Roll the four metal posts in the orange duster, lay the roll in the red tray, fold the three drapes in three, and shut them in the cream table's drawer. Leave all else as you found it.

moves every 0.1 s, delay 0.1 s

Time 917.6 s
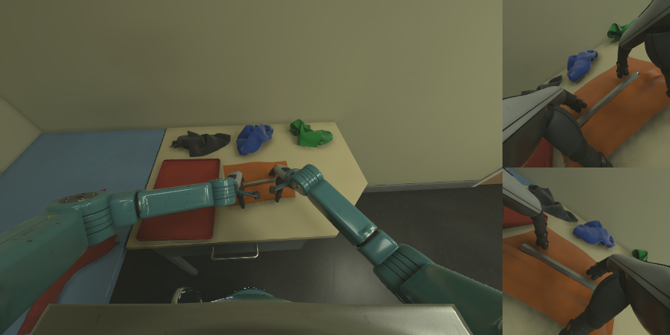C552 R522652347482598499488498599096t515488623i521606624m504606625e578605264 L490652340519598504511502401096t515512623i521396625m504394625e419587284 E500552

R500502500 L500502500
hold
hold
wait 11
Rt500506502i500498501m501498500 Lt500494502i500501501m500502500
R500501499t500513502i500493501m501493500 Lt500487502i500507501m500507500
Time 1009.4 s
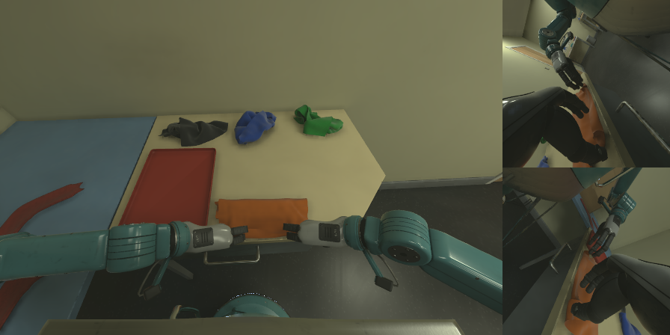C552 R532622292486594532401484506030t515524624i521569625m504569625e622582238 L483622289512594532402516489079t515500624i521405626m504406625e382574261 E500552

R502491509486501497500 L499492509486499503500m500492500
R503491509488503498500 L500492508487497502500
R505492509490505499500 L500492508489494501500
R507493509493508499500 L500493508493491501500
R510494510495510499500 L500494508496489501500
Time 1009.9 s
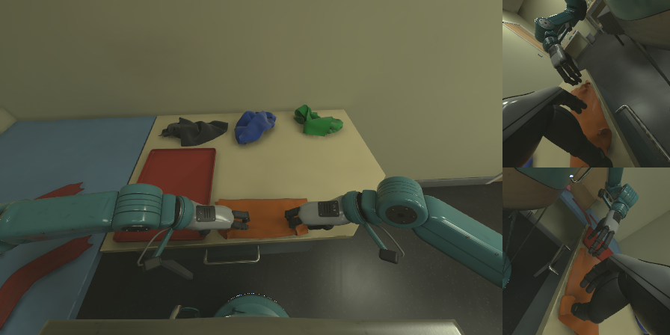C552 R534617296491599513402489516030t515524624i521569625m504569625e620582247 L482618293507599513403510478095t515508624i521398626m504398625e385570268 E500552

R511493510497512499500 L501495507497488501500
R512493510498513499500 L501495508498487501500
R512494510498514499500 L501495508498486500500
R513494510498514499500e502498496 L501495508498485500500
R513494510499513499500 L500496507498485501500
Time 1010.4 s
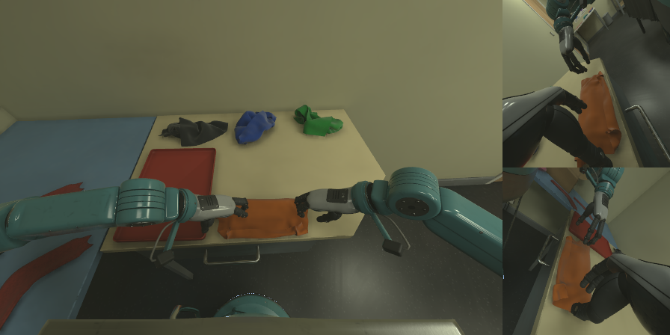C552 R541614301496599509408492539030t515524624i521569625m504569625e622580246 L483615297503600509411507454095t515508624i521398626m504398625e388573270 E500552

R513494510499513499500 L500496507499486501500
R513494510498514499500 L501495508499486501500e508503507
R512493511498514499500 L501495508498486500500
R512494510498513500500 L501495508498486500500
R513494510498513500500 L500496507498486500500
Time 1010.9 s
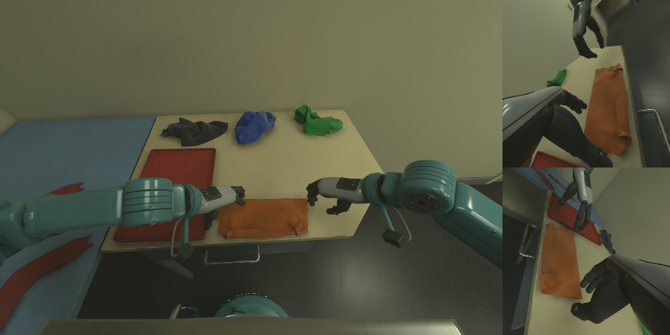C552 R548611307499600507421495561030t515524624i521569625m504569625e623579246 L483613301500600506426504432095t515508624i521398626m504398625e392576273 E500552

R513494510498514500500 L500495508499486500500
R513493511498514499500 L501495508499486500500
R513493511498513500500 L501496508498486501500
R513494511499513500500 L501496507498486500500
R513494510498514500500 L500495508498486500500
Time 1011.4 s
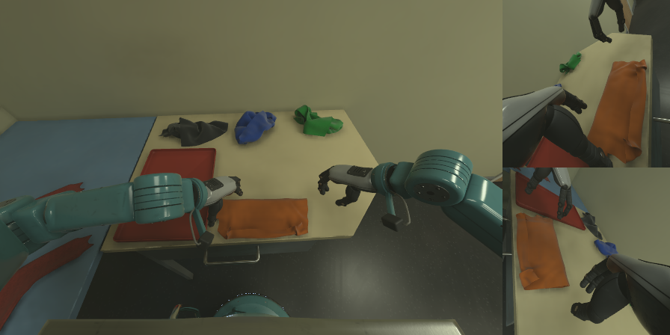C552 R555607312500600503438498579030t515524624i521569625m504569625e623578246 L483610305499600503447502416095t515508624i521398626m504398625e399579276 E500552

R512494509498513500500 L500495508498486500500
R511495509499512500500 L500496507499487500500
R509495508499510500500 L501497505499489500500
R506496505499507500500 L500498504499493500500
R504498503499504500500 L500498503500496500500
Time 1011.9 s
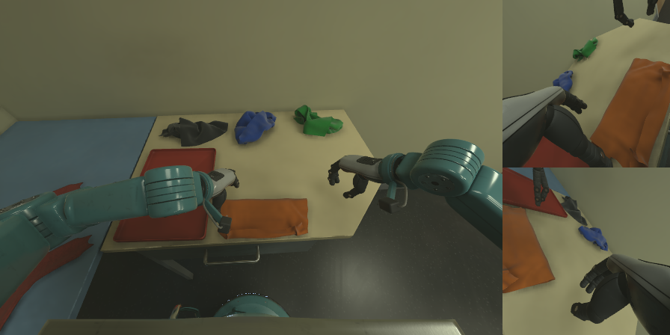C552 R560605316500600500455500590030t515524624i521569625m504569625e623578248 L483609308499600500465499406095t515508624i521398626m504398625e404581279 E500552

R502500502500502500500 L500499501500498500500
hold
R500500500
hold
Lt500498500m500502500
L502501500500499500500t500495500i500506500m500505500
L505502501500498500500i500507500
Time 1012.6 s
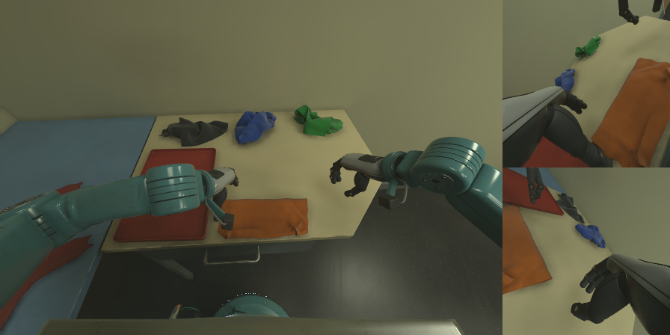C552 R561605317500600500457500590030t515524624i521569625m504569625e623578248 L483608308499600500468499405091t515506625i521400626m504400625e405581280 E500552

L509504501500496500500t500496500i500503500m500505500
L512506501501494499500t500497500i500502499
L516508502501493499500t500493501i500502500
L519509502501492500500t500499500i500500499m500501500e524507507
L520510502500491500500t500495501i500502501m500502500
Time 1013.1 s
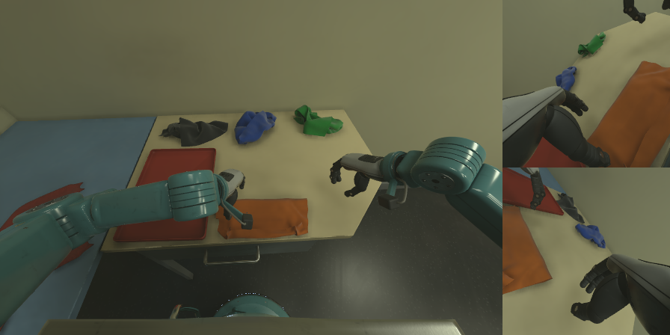C552 R561605317500600500457500590030t515524624i521569625m504569625e623578248 L490612309500600500478500402078t515499625i521406626m504405625e415585282 E500552

L520510502500491500500t500502499i501500500m500501500
L520510502501491500500
L519509502501492500500i500499499
L519509503501492500500
L518509502501492500500
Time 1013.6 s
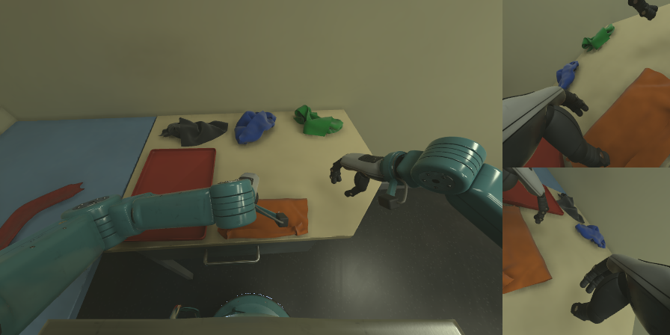C552 R561604317500600500457500590030t515524624i521569625m504569625e623578248 L502617311500600501496501400080t515500624i521406625m504406625e429589283 E500552

L516509501501493500500
L512509501501495500500
L507509501500497499500
L504509501
L502509501500499500500
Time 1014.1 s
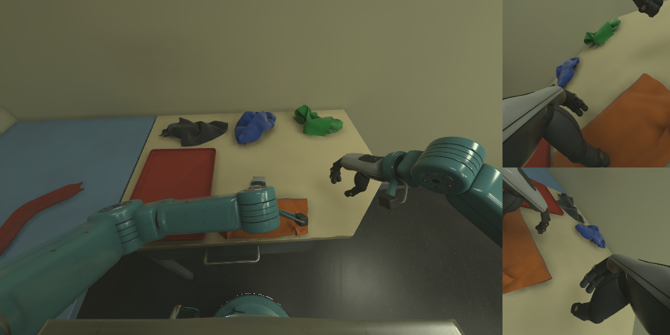C552 R561604317500600500457500590030t515524624i521569625m504569625e623578248 L507622311500600502503502400080t515501624i521405625m504406625e436591282 E500552

L500509500
L500509500
L500509500
L500508500e497500500
L499506500
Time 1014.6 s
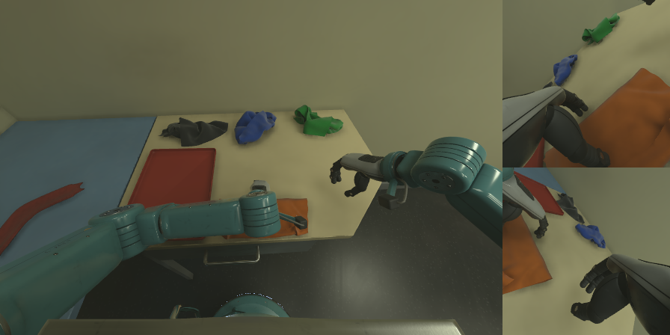C552 R560604317500600500457500590030t515524624i521569625m504569625e623578248 L507627311500600502503502400080t515501624i521405625m504406625e435593281 E500552

L500504500
L500503500
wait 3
L500500500
L500501500
L500502500
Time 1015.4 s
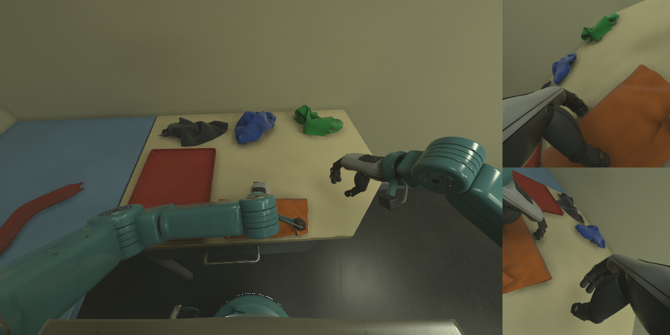C552 R561604317500600500457500590030t515524624i521569625m504569625e623578248 L506628311500600502503502400080t515501624i521405625m504406625e435593280 E500552

L500502500
hold
L500501500
L500502500
hold
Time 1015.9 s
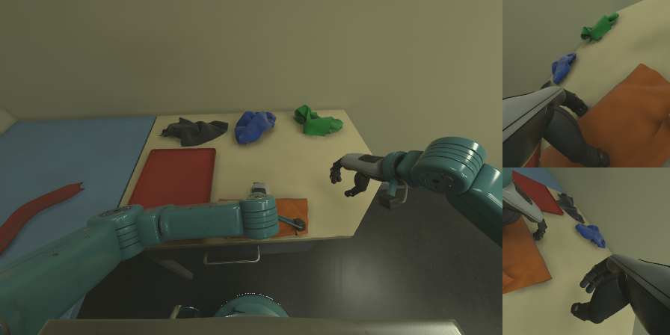C552 R560604317500600500457500590030t515524624i521569625m504569625e623578248 L506629311500600502503502400080t515501624i521405625m504406625e435593280 E500552

hold
hold
Lt500493500i500507500m500505500
hold
Li500507500m500505500
Lt500494500i500506500m500505500
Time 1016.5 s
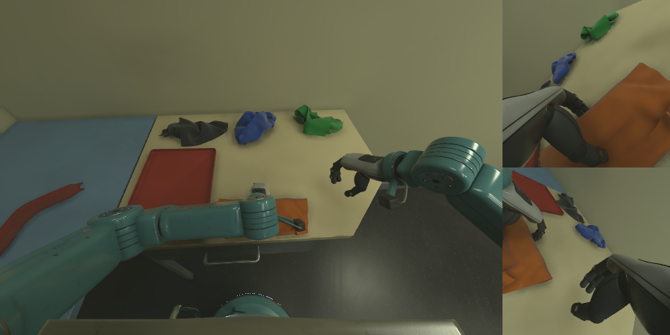C552 R560604317500600500457500590030t515524624i521569625m504569625e623578248 L506629311500600502503502400068t515495624i521412625m504410625e435593280 E500552

Lt500494501i500507501m500505500
Lm500505500
L500501500t500495500i500506500m500505500
Lt500497500m500505500
Lm500505500
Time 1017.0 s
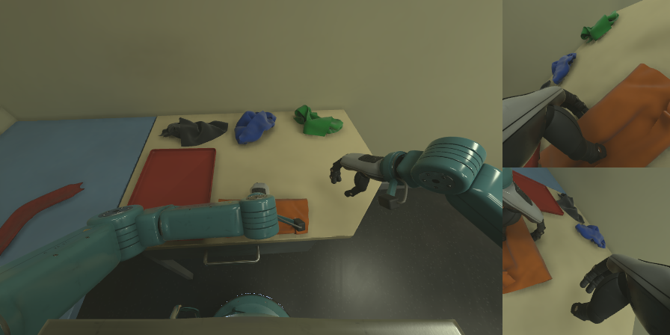C552 R561604317500600500457500590030t515524624i521569625m504569625e623578248 L506629312500600502503502400059t515491625i521417625m504417626e435593280 E500552

L500502499t500496500i500505500m500505500
Lt500501500i500505500m500505500
Lm500506500
Li500505500
Li500505500m500506500
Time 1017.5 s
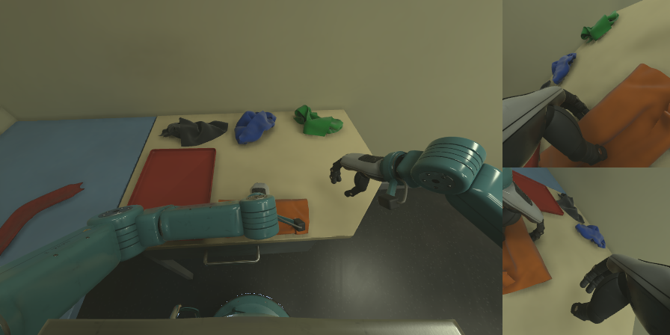C552 R560605317500600500457500590030t515524624i521569625m504569625e623578248 L506629312500600502503502400058t515494624i521421625m504420626e435593280 E500552

Lt500499500i500505500m500506499
Lt500499500i500505500m500506499
Lt500499500i500505500m500506499
Li500506500m500506500
Li500506500
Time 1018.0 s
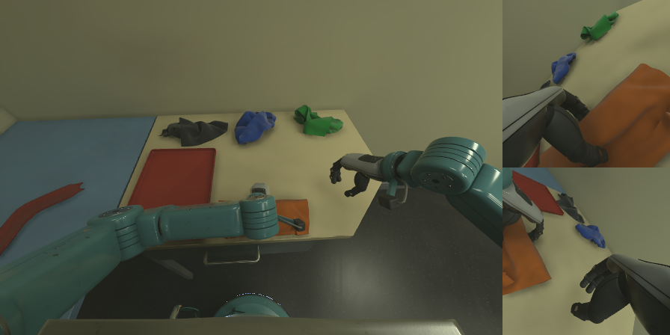C552 R560604317500600500457500590030t515524624i521569625m504569625e623578248 L506629311500600502503502400057t515496624i521425626m504424626e435593280 E500552

L500502500t500498500i500507499m500506499
Li500507499m500507499
L500502499i500508499
Li500506500m500506500
Lt500490501i500505499m500503499
Lt501476500i499513497m500507498
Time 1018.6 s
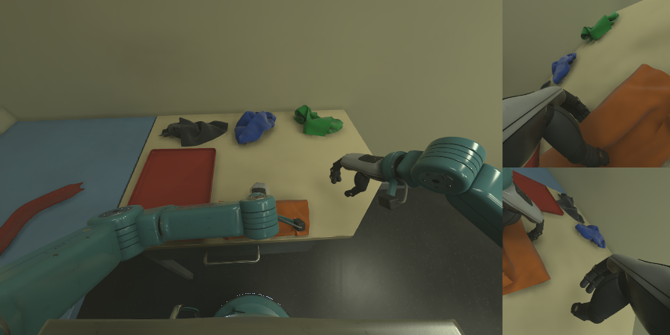C552 R561604317500600500457500590030t515524624i521569625m504569625e623578248 L506629312500600502503502400056t515499624i521428626m504428626e435593280 E500552

Lt502463496i499521494m500511496
Lt502460495i499523493m501513496
hold
hold
hold
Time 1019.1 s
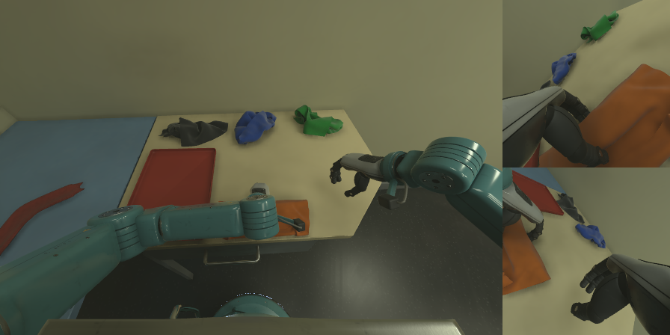C552 R561604317500600500457500590030t515524624i521569625m504569625e623578248 L507629312500600502503502400055t515497624i521428626m504427626e435593280 E500552

hold
hold
hold
hold
hold
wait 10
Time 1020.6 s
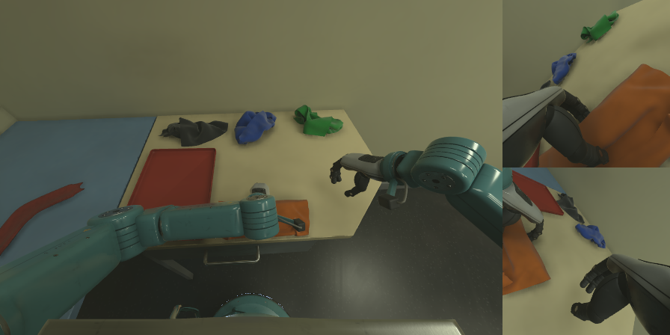C552 R560604317500600500457500590030t515524624i521569625m504569625e623578248 L507629312500600502503502400055t515497624i521428626m505427626e435593280 E500552

hold
hold
L500502499
hold
hold
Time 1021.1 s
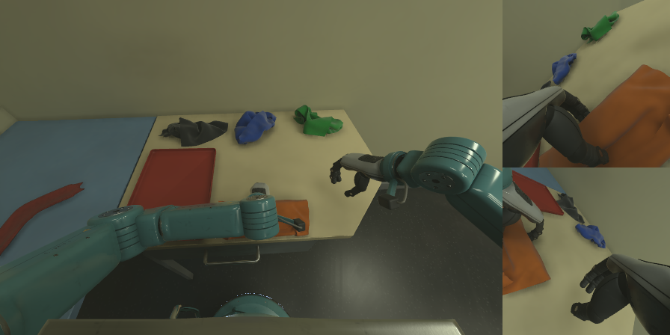C552 R561604317500600500457500590030t515524624i521569625m504569625e623578248 L507629312500600502503502400054t515497624i521428626m505428626e435593280 E500552

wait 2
L500501500
L500501499
L500500499
hold
L500498500
L500497500
L500496500
L500496501
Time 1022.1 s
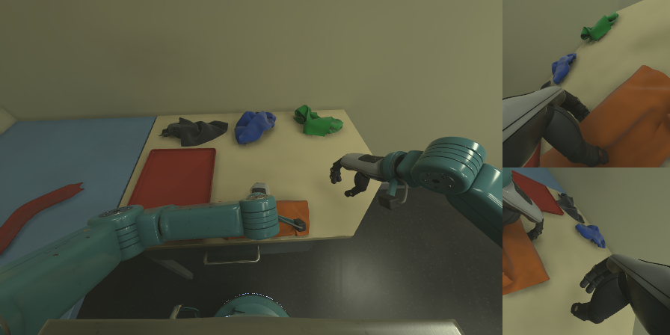C552 R560604317500600500457500590030t515524624i521569625m504569625e623578248 L506628311500600502503502400054t515497624i521428626m505428626e435593280 E500552

L500496501
L500496500
L500495500
L500495500
L500494500
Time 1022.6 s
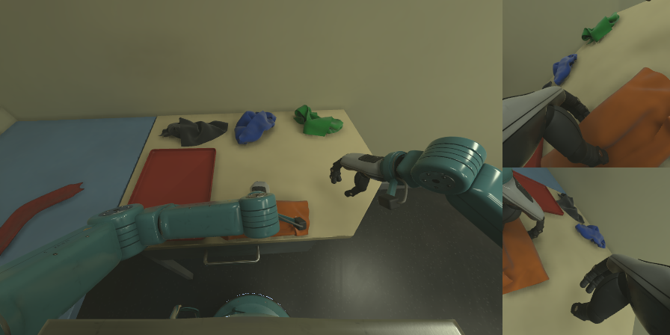C552 R561604317500600500457500590030t515524624i521569625m504569625e623578248 L506626311500600502503502400054t515497624i521428626m505428626e435593281 E500552

L500493500
L500492500
L500492500
L500493500
L500493501
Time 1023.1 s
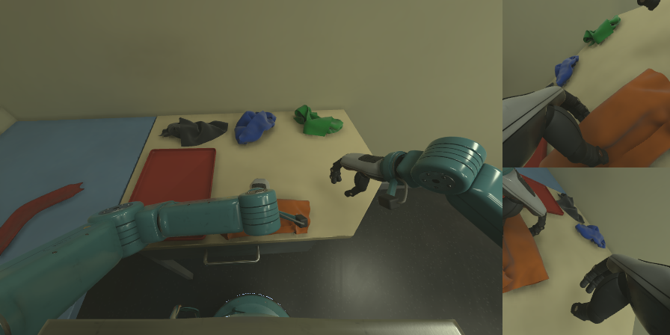C552 R561604317500600500457500590030t515524624i521569625m504569625e623578248 L506623311500600502503502400054t515497624i521428626m505428626e436592282 E500552

L500492501
L500492500
L500492500
L500492500
L500492500
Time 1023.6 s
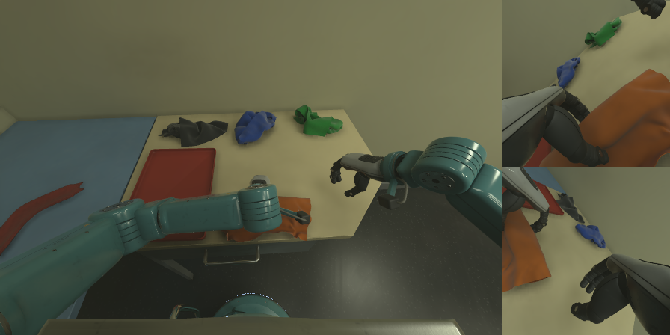C552 R560604317500600500457500590030t515524624i521569625m504569625e623578248 L506619312500600502503502400054t515497624i521428626m505428626e436591283 E500552

L500493500
L500495501
L500496501
hold
hold
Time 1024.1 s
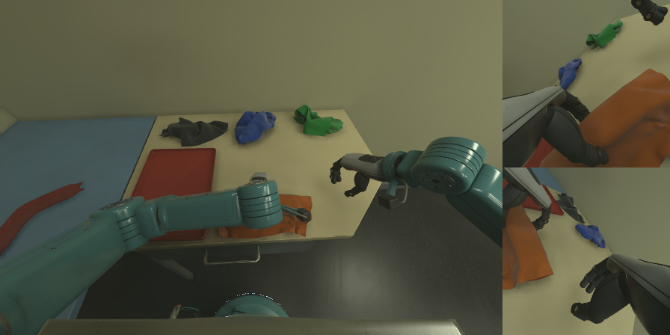C552 R560604317500600500457500590030t515524624i521569625m504569625e623578248 L506617312500600502503502400054t515497624i521428626m505428626e437590283 E500552

hold
hold
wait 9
L500498500
L500496500500501500500
L500494500
